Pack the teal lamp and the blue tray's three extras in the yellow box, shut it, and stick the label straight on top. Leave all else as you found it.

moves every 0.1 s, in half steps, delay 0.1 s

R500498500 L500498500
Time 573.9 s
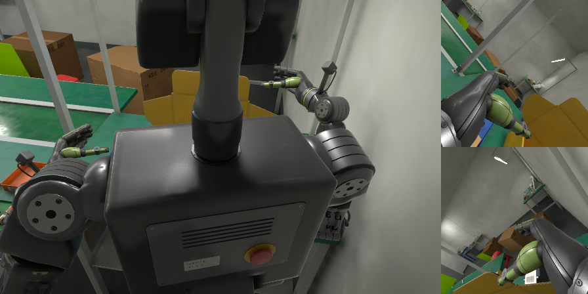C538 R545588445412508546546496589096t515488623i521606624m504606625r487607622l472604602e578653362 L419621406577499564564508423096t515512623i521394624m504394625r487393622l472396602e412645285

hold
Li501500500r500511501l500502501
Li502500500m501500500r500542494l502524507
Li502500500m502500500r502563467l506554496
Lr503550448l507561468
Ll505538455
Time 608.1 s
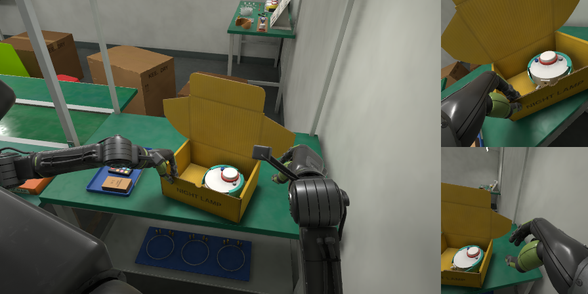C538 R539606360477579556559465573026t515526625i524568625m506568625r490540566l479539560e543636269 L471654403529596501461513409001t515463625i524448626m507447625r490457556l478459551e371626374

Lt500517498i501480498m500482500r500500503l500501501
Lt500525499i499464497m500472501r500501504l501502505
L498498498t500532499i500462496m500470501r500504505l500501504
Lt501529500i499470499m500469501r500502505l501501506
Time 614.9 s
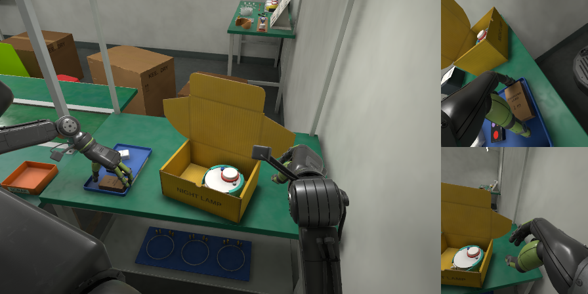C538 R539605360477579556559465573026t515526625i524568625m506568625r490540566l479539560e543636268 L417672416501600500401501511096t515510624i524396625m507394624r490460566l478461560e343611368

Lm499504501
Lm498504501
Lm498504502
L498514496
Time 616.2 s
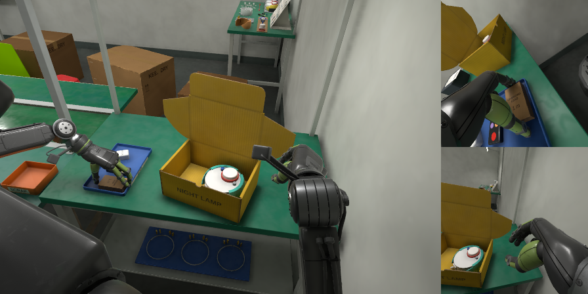C538 R539605360477579556559465573026t515526625i524568625m506568625r490540566l479539560e543636269 L417673416510599499401510511096t515510624i524397625m505397626r490460566l478461560e342612367

hold
Lm500502500
hold
Lt500493501i500505501m501500500
L500496498m501499500
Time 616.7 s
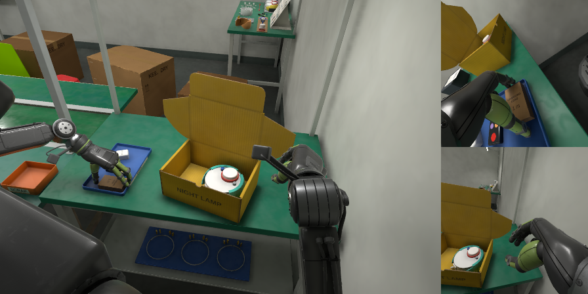C538 R539606360477579556559465573026t515526625i524568625m506568625r490540566l479539560e544637269 L417673416510600499401510511096t515510624i524397625m506398626r490460566l478461560e341611367

Lt500494500i500505500
Lt500496500i500503500m500498500
Lt500496500i500503500
Lt500495500i500504500
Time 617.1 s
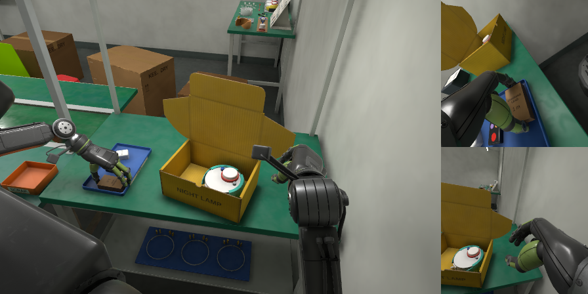C538 R539606360477579556559465573026t515526625i524568625m506568625r490540566l479539560e543637269 L416673416509600499401509511087t515502624i524403626m506397626r490460566l478461560e341611367

Lt500499500i500499500
Lt500495501i500501500m500502500r500500499l501500499
Lt501491501i500504501m500504500r500500497l501500497
L500496498t501489501i500506501m500505500
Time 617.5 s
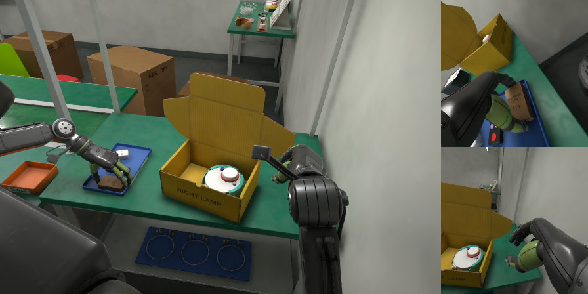C538 R539606360477579556559465573026t515526625i524568625m506568625r490540566l479539560e543637269 L417673416509600499401509511085t515500625i524402625m506397626r490460566l479461559e341611367

Lr500500497l501500497
Lt500490500i499509501m500505500r500500497l501500497
Li499510501
Lr500500497l500500498
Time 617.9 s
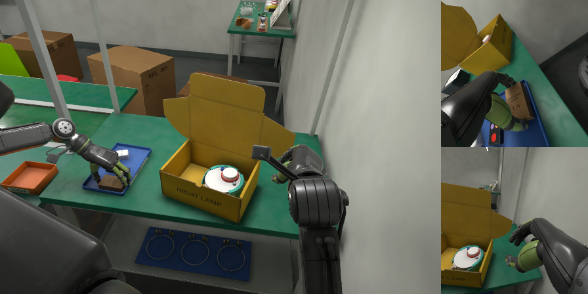C538 R539606360477579556559465573026t515526625i524568625m506568625r490540566l479539560e543637269 L417673416509600499401509511081t515498625i524403626m506401626r490460561l479461555e341611367

Li499508501m500502500l500500498
L500488498t501489501r500499497
L500460498
L504442498500496500500r500499498l500499499
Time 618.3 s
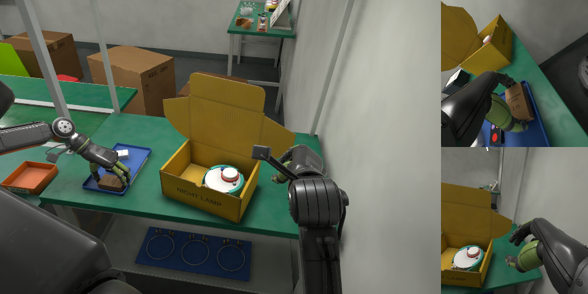C538 R539606360477579556559465573026t515526625i524568625m506568625r490540566l479539560e543637269 L416671416509600499401509511081t514499625i524404626m506401626r490459558l479461553e341611367

L510444497500480502500
L522450498502468502500
L534450499502464502500t502489500r499499499l500499499
L546448500502464502500
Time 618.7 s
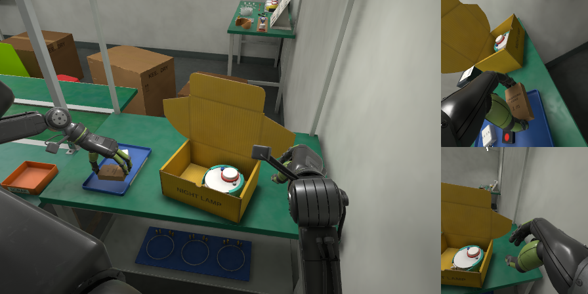C538 R539605360477579556559465573026t515526625i524568625m506568625r490540566l479539560e543637269 L420660416508600501401508494081t514499625i524404626m506401626r490459557l479460552e337606367

L556446501502462504500
L564448500502462504500
L568450500502462502500
L570456502504462502500
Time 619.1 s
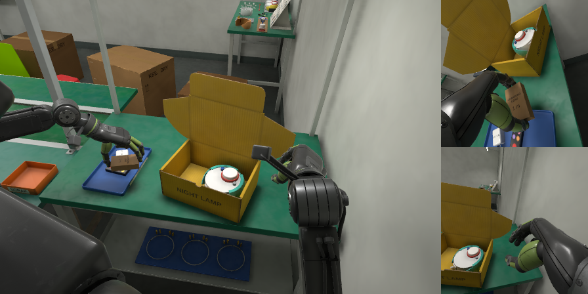C538 R539606360477580556559465573026t515526625i524568625m506568625r490540566l479539560e543637269 L432649417505600505406506467081t515498624i524404625m506401626r490458557l478459551e340604370

L574464502504462502500
L574470502502462502500
L575476504502462502500
L575482504504462504500
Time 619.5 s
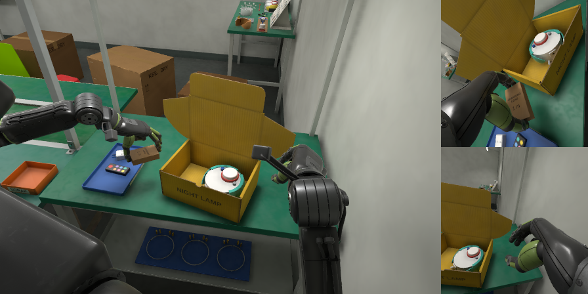C538 R539606360477579556559465573026t515526625i524568625m506568625r490540566l479539560e543637269 L449641418502600508419506442081t515498624i524404625m506401626r490458556l478459551e354607378

L572488502504464504500t500489501r500499499l500499500
L570492502504464502500
L569496504504462502500
L569500506504462504500
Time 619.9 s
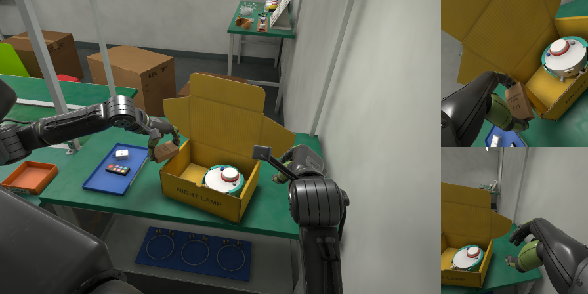C538 R539606360477579556559465573026t515526625i524568625m506568625r490540566l479539560e544637269 L465639419497599511438507421081t515498625i524404626m506401626r490457556l478458551e374612383

L567504506504464504500e603500505
L567504506504464504500e600492499
L565506506504464504500
L553504506504470502500
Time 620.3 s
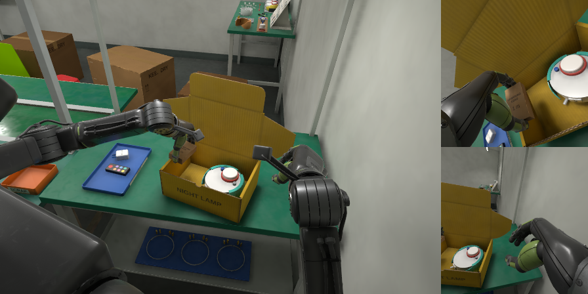C538 R540606360477579556559465573026t515526625i524568625m506568625r490540566l479539560e543636268 L480640421491599512463508407081t515498625i524404625m506401625r490457556l478458551e397612385

L526502502502484500500
L504498500502496500500
hold
hold
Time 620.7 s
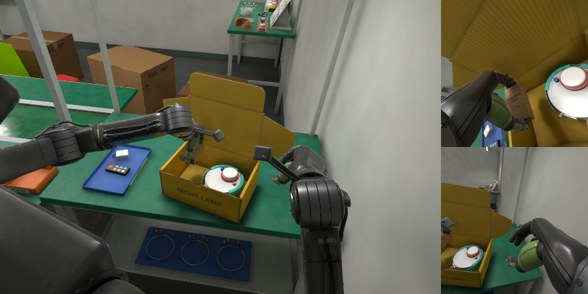C538 R540606360477579556559465573026t515526625i524568625m506568625r490540566l479539560e543636268 L485641422489599513473509404081t515498625i524404625m506401625r490457556l478458551e408611383

hold
hold
L498500498
L496500498
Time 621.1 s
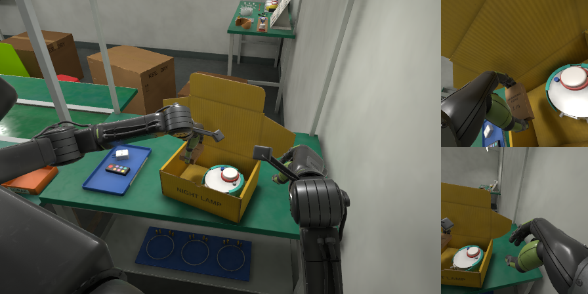C538 R540606360477579556559465573026t515526625i524568625m506568625r490540566l479539560e543636268 L485641422489599513473509404081t515498625i524404625m506401625r490457556l478458551e408611383

hold
hold
hold
L496538498500498500500
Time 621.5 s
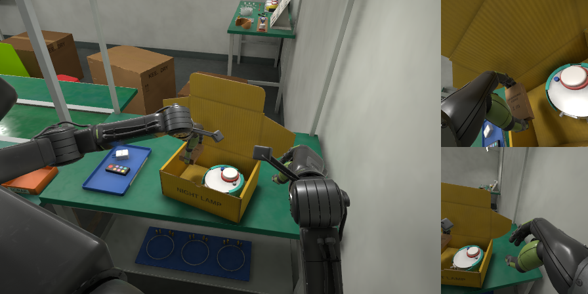C538 R540606360477579556559465573026t515526625i524568625m506568625r490540566l479539560e543636268 L485641422489599513473509404081t515498625i524404625m506401625r490457556l478458551e408611383

L496580500500496500500
L496596500500496500500
L494588501500496500500
L494572499500496500500e501524486
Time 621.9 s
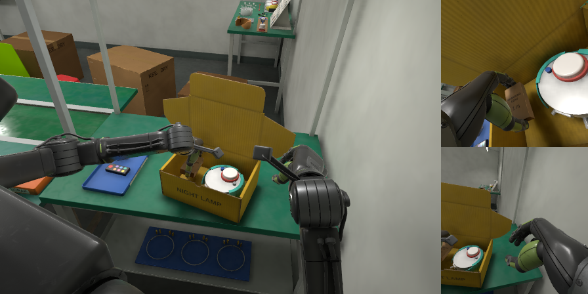C538 R540606360477579556559465573026t515526625i524568625m506568625r490540566l479539560e543636268 L485658422489599512475509404081t515498625i524404625m506401625r490457556l478458551e408617380

L496554498e503516492
L498538498
L498528498
L496520500500498500500
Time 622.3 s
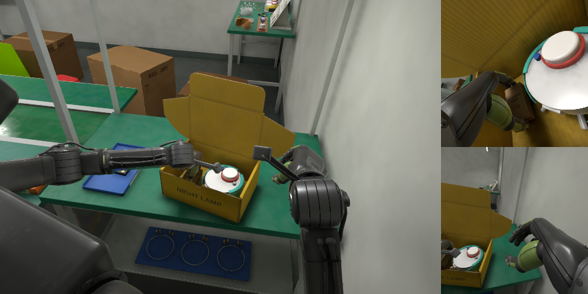C538 R540606360477579556559465573026t515526625i524568625m506568625r490540566l479539560e544637269 L484670422488599512476509403081t515498625i524404625m506401625r490457556l478458551e408622377

L496516500
L498508500
L498502498
hold
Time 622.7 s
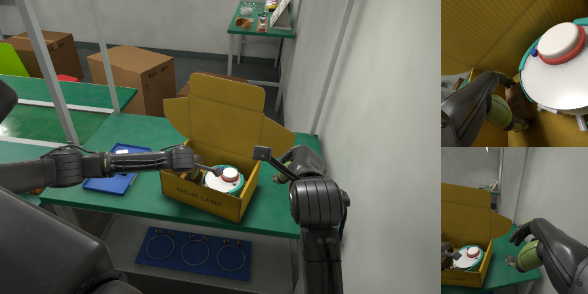C538 R540606360477579556559465573026t515526625i524568625m506568625r490540566l479539560e544637269 L484673422488599512477509403081t515498625i523404625m506401625r490457556l478458551e408623376

hold
Lt500492500i500506501
Lt500497500i500502500m500501500
Lt500501500i500499500m500499500
Lt500503500i500497500m500497500
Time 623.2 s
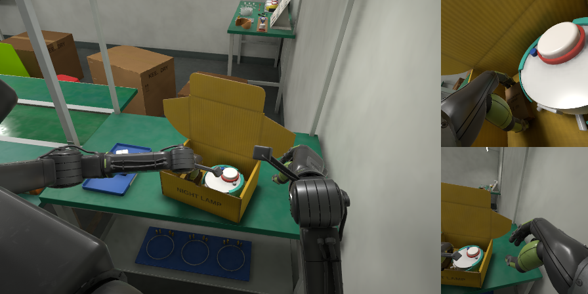C538 R540606360477579556559465573026t515526625i524568625m506568625r490540566l479539560e544637269 L484673422488599512477509403081t515499625i523403625m506401625r490457556l478458551e408624376

Lt500505500i500496500m500495500
Lt500508500i500497500m500495500r500502504l501502503
Li500498500m501500500r500501504l500501503
Lm500502500r500502507l500501504
